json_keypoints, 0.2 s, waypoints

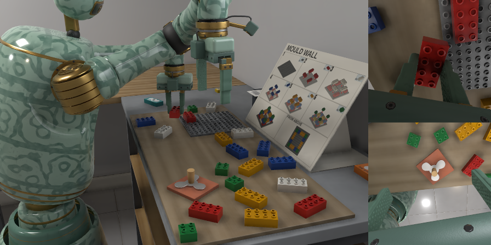R 402 -414 238, 0 0 -100, 0 -100 0, 110. L 447 -19 73, -1 0 -100, 86 -51 -1, 30. Base. Camera 63 -1149 459, 32 88 -34, 93 -35 -3
{"right": {"points": [401.7, -414.4, 358.2, 401.6, -349.4, 238.2, 401.6, -479.4, 238.3]}, "left": {"points": [448.8, -18.4, 192.8, 468.9, -31.4, 72.5, 425.5, -5.7, 73.0]}, "base": [0.0, 0.0, 0.000]}

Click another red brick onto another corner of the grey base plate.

{"right": {"points": [401.6, -414.6, 358.2, 401.6, -349.6, 238.2, 401.5, -479.6, 238.1]}, "left": {"points": [460.0, -33.4, 193.6, 466.9, -40.2, 73.6, 450.4, -26.6, 73.7]}, "base": [-0.2, 0.0, 0.000]}
